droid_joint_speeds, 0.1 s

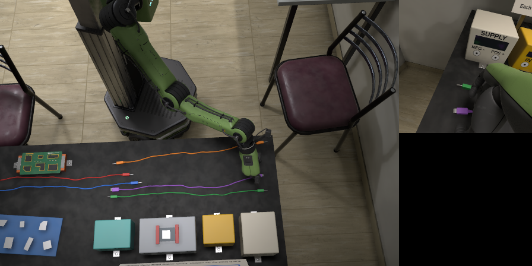R joints 44 26 55 -74 74, 670 -464 48, 33 20 -92, 18 -97 -15, 30, tips 16 15 111, 16 77 108, 6 44 74, -10 40 66. Torso joints 610. Base. Camera 585 -924 1471, -11 36 -93, 96 26 -2

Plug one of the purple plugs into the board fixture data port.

[-0.10, 0.06, 0.01, 0.26, -0.33, 0.81, 0.002, 0.042, 0.003, 0.000, 0.000, 0.000, 0.000, 0.000, 0.000, 0.000, 0.000, 0.000, 0.000, 0.000, 0.000, 0.00]
